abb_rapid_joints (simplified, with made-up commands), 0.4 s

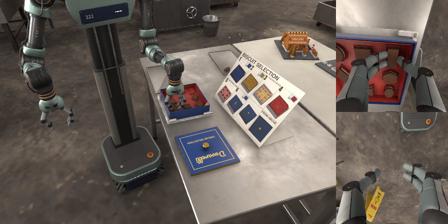R joints -1 27 113 29 -110 -79, 401 -341 153, 0 0 -100, 0 100 0, 50, tips 0 -34 145, 12 33 146, -12 33 146. L joints 3 -7 95 -7 -98 79, 435 201 59, 0 0 -100, -19 -98 0, 18, tips 0 18 145, 12 -17 146, -12 -17 146. Torso joints 904. Base. Camera 1267 -223 822, -69 32 -65, 44 90 -4
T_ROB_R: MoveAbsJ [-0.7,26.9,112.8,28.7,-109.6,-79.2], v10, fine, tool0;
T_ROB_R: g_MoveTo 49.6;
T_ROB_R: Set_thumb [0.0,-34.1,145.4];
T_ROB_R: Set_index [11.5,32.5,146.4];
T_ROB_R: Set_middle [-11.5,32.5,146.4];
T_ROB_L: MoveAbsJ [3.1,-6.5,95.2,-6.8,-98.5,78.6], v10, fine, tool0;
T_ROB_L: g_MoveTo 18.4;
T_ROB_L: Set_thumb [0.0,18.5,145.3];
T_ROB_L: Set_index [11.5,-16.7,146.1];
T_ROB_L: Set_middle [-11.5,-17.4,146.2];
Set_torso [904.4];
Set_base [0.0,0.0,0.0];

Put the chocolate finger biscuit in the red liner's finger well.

T_ROB_R: MoveAbsJ [-0.7,26.9,112.8,28.6,-109.6,-79.3], v10, fine, tool0;
T_ROB_R: g_MoveTo 49.4;
T_ROB_R: Set_thumb [0.0,-33.8,145.1];
T_ROB_R: Set_index [11.5,32.8,146.4];
T_ROB_R: Set_middle [-11.5,32.8,146.4];
T_ROB_L: MoveAbsJ [3.1,-6.4,94.1,-6.6,-97.2,78.8], v20, fine, tool0;
T_ROB_L: g_MoveTo 3.7;
T_ROB_L: Set_thumb [0.0,17.0,144.8];
T_ROB_L: Set_index [11.5,-15.6,146.1];
T_ROB_L: Set_middle [-11.5,-16.8,145.7];
